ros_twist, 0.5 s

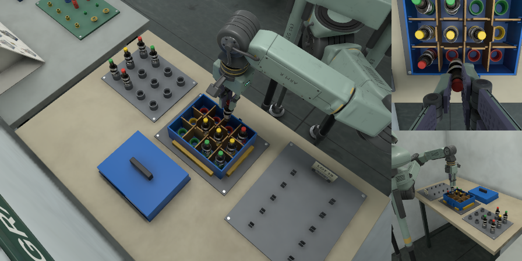R 545 -130 175, 0 -1 -100, -13 -99 1, 11. Base. Camera 973 79 890, -38 -29 -88, -57 82 -2

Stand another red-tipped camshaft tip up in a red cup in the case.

twist: {linear: {x: 0.001, y: 0.014, z: -0.003}, angular: {x: 0.00, y: 0.00, z: 0.00}}
gripper: {position: 0.000}
cmd_vel: {linear: {x: 0.000, y: 0.000}, angular: {z: 0.000}}
